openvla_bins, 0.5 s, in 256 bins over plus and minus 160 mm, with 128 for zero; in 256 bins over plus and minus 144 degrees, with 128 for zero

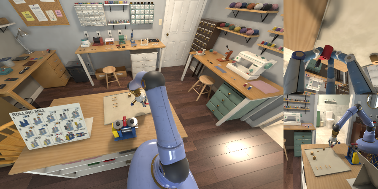R 24 79 877, 37 56 74, -25 -71 66, 14, tips 0 -31 146, 5 4 145, -6 4 145. Base. Camera 784, 0 -70 -72

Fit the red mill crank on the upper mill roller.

129 156 100 125 115 140 31 128 128 128 128 128 128 127 127 129 128 128 128
